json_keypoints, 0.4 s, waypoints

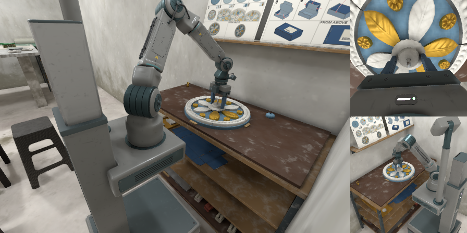R 529 10 68, 0 0 -100, -9 -100 0, 67. Base. Camera -199 -502 458, 55 68 -49, 78 -62 2
{"arm": {"points": [529.4, 10.1, 187.6, 532.8, 52.9, 67.5, 525.2, -33.4, 67.8]}, "base": [0.0, 0.0, 0.000]}

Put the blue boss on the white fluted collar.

{"arm": {"points": [528.4, 9.7, 189.5, 533.1, 55.4, 69.6, 525.1, -35.8, 69.4]}, "base": [0.3, 0.0, 0.000]}
